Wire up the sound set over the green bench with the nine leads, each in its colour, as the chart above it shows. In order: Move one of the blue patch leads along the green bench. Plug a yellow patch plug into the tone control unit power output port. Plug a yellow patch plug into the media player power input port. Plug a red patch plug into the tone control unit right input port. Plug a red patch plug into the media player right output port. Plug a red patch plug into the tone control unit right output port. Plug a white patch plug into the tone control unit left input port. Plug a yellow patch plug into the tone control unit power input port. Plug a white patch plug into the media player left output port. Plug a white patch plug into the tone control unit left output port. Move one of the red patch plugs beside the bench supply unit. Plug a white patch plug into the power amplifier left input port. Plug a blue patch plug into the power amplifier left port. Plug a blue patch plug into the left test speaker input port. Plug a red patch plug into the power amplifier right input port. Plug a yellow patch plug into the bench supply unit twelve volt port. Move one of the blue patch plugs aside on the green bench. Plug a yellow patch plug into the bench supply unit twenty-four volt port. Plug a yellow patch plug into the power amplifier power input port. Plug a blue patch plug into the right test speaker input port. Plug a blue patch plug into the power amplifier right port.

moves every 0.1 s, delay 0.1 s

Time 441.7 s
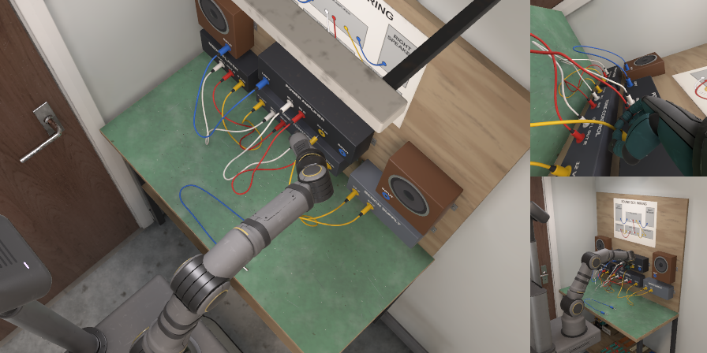C568 R523841409529589535454481587000t512532590i516544592m506538552e469791317

hold
hold
R502499502499500501500
R504499504
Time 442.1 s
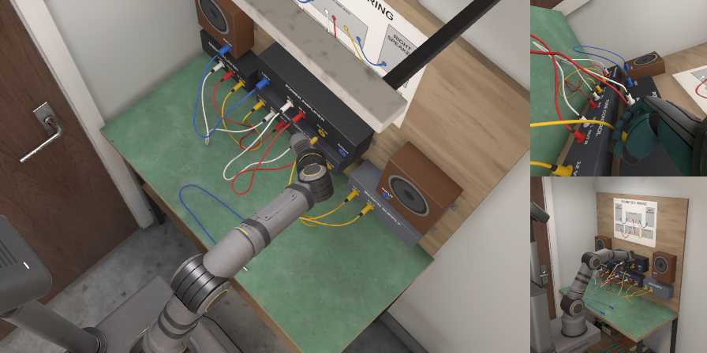C568 R523841409528590534455481587000t512532590i516544592m506538552e469791317

R505499505499500501500
R505499504
R503497503498500499500
R502495501497500498500
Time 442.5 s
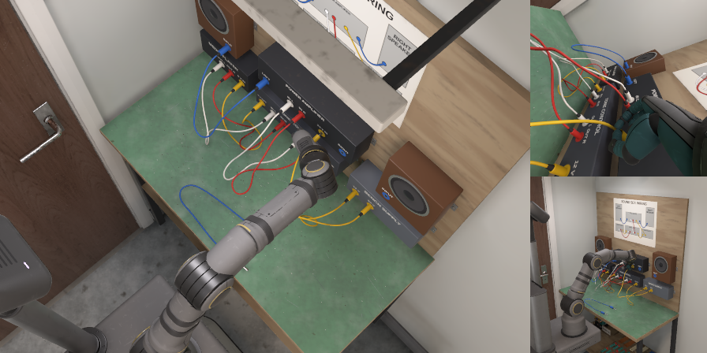C568 R524841411527590533455482587000t512532590i516544592m506538552e470793319

R502493501497500497500
R503494501497500497500t503511495i502490493m500500501
R503495501t504513494i503488492
Rt504514492i503487490
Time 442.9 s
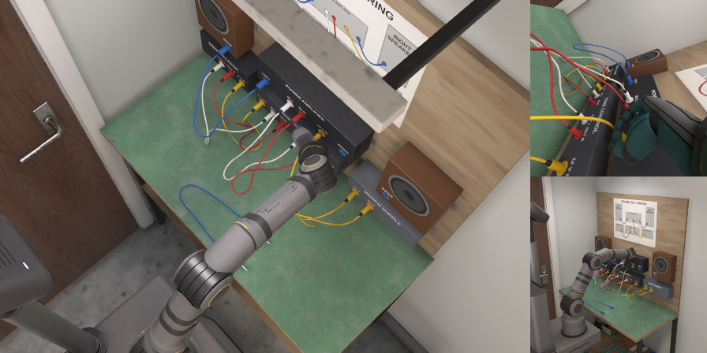C568 R524839411530591530454487588000t513532590i516544592m506538552e470793320

Rt504516491i503485489
Rt505518489i504484487
Ri504483487
hold
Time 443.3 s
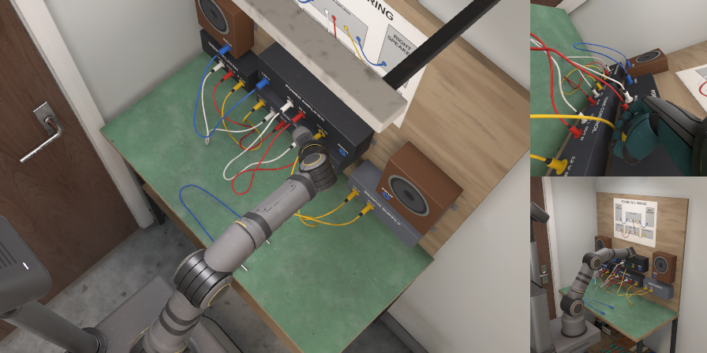C568 R525839411531591529454487588000t512532590i516544592m506538553e470793320

R503500502
R505500504
R506501505
R507501506
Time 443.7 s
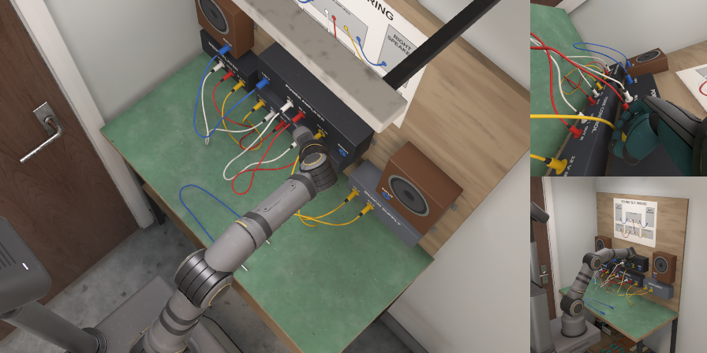C568 R525839411530591529454487588000t512531590i516544592m506538553e470794321

R508501506
R509501507
hold
R506500504
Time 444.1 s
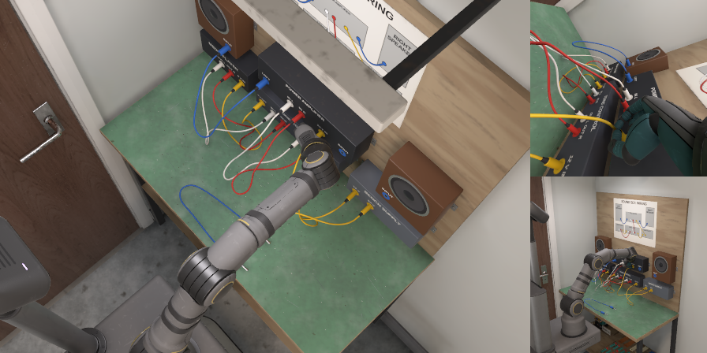C568 R526839412530591529454487588000t513531590i516543592m506538553e471795322

hold
hold
R504500502
R502499500
R500499499
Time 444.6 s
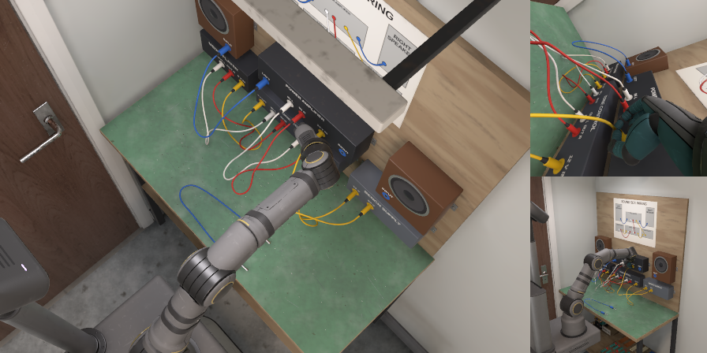C568 R526839412530591529454487588000t513531590i516543592m506538553e472795322

R499499498
hold
Rt505517490i504485488
Rt504513493i503489491m500500499
Rt504510496i502492494
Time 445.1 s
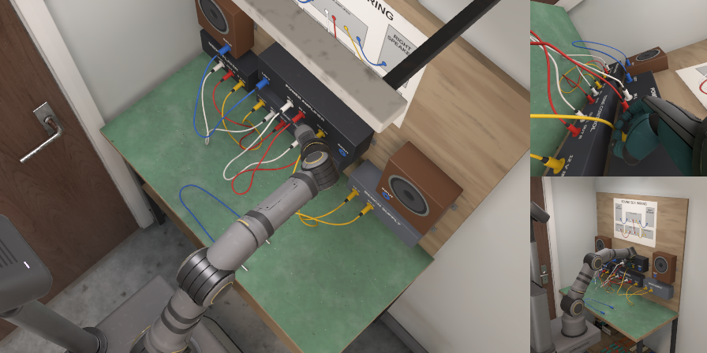C568 R526839412531591529454487588000t512531590i516544592m506538552e471794321

hold
R500499499
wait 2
R499498499
hold
Rt504510495i502490493m500500501
Rt504512494i503488492
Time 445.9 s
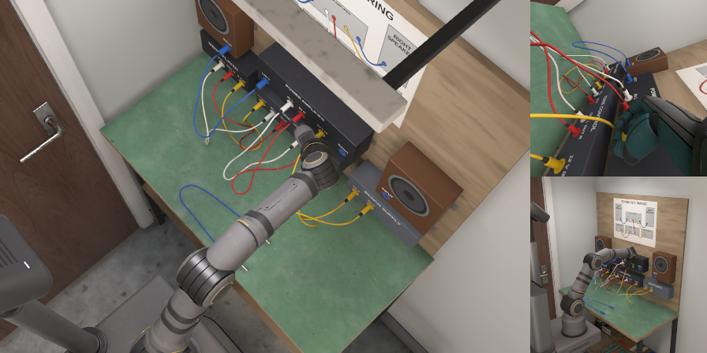C568 R526839412531591529454487588000t512532590i516544593m506538552e471794321

Rt504514492i503487490
Rt504515491i503485489
Rt504513492i503487490
Rt503505497i501496495m500499504
Rt503496500i499507498m499500505
R499499499t503492501i499511499m499498507
Rt503490502i499511499m500500504
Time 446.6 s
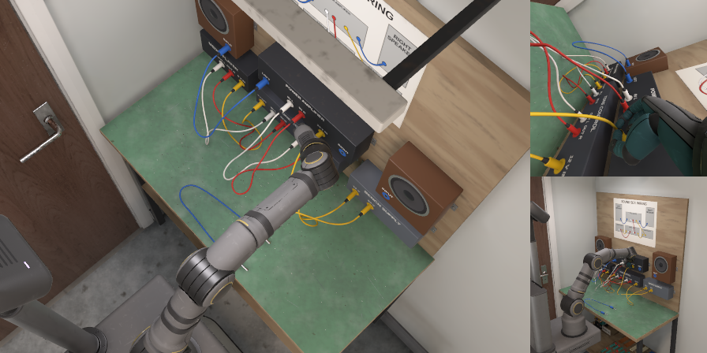C568 R525839412531591529454487588000t513531590i515547591m505537557e471794321

Rt501494501i499507501m500500503
Rt500498500i500502501m500500503
Ri500499500
R500495498
R498486497
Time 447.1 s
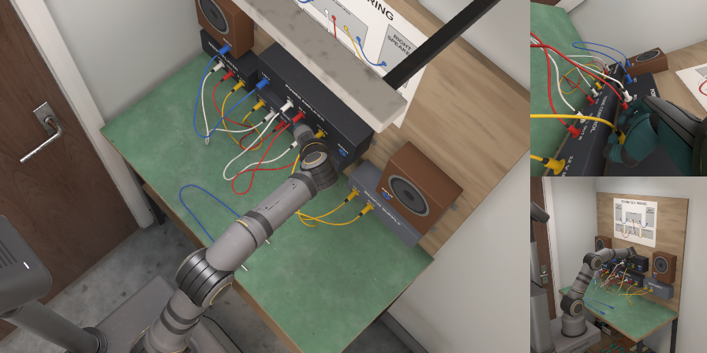C568 R525839412531591529454487588010t515524591i515556592m505537561e470794321

R495480494501501500500
R492480491503504499500
R490484488506508497500
R489489487508513495500
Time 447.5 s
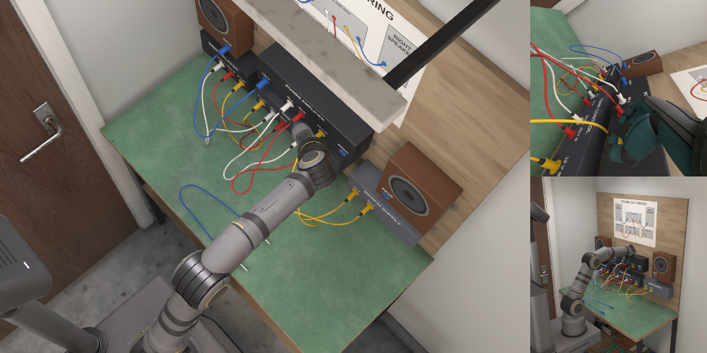C568 R524833410531590530455486588010t515524591i515555591m505536562e468792319

R488493487509515494500
R487496486509517493500
R486497485509517492500
R486497485509517491500
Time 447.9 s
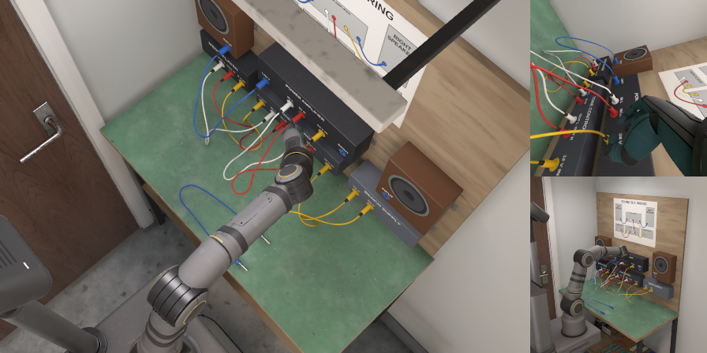C568 R520830406543584533470479593010t515524591i515555591m505536562e458785309

R486497486508517490500
R488498486506517490500
R488498487505515491500
R490498489504514492500
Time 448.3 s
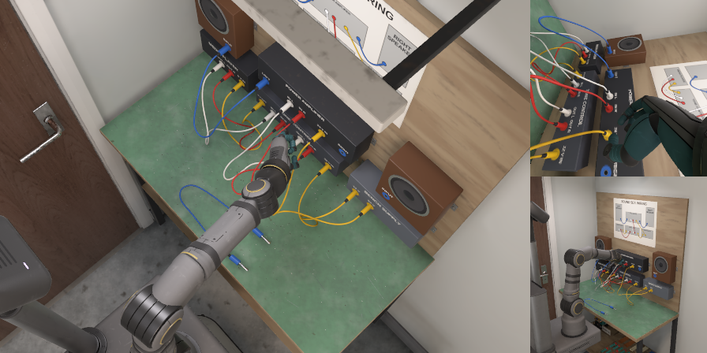C568 R516829401557576532485472595010t515524591i515555591m505536562e448782300

R492498492504511493500
R495499494502509494500
R497500495501506496500
R499501496500504497500
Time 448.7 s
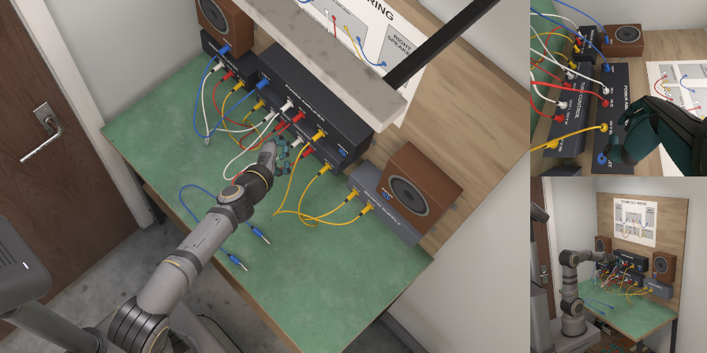C568 R512827398569568525497467594010t515524591i515555591m505536562e444781296

R500500498500503499500
R500500499
R500500499500501500500
hold
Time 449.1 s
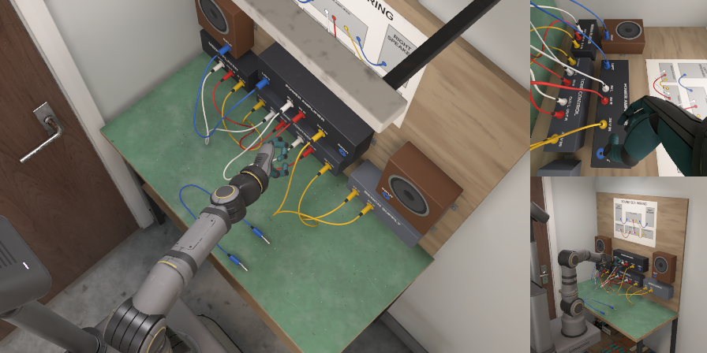C568 R512827396572566522501467594010t515524591i515555591m505536562e442781295

hold
hold
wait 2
R502500501
hold
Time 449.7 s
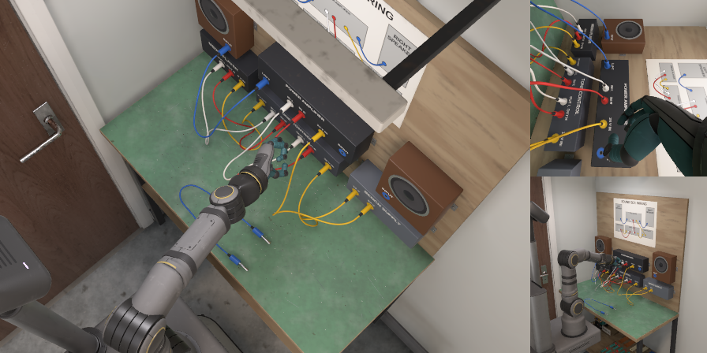C568 R511828396572566522501467594010t515524591i515555591m505536562e442781295

R502501501
hold
hold
hold
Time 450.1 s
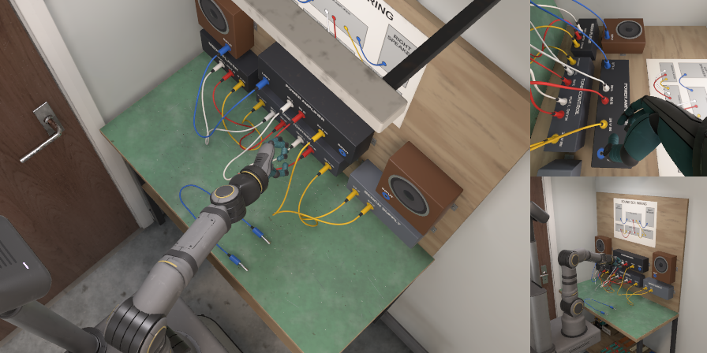C568 R512828397572566522501467594010t515524591i515555591m505536562e443781296

B500499500
B500491500
B499476500
B498460501
B498450501
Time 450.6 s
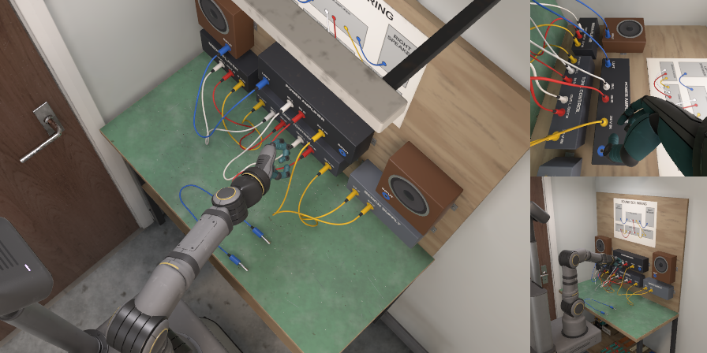C568 R514828394572566522501468595010t515524591i515555591m505536562e445781292

B499449500
B499456500
B499470501
hold
